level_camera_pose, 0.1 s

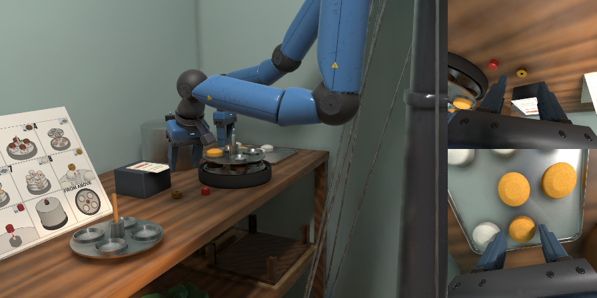R -3 355 1700, 1 100 -1, -51 0 -86, 57. L -112 284 1112, -18 91 38, -91 0 -41, 52. Base. Camera 398, -1 22 98, 100 4 0
R499589675501600499449500414057 L472571528482591538409500459052 B500500500

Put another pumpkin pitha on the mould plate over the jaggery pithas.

R499593675500600500448500414057
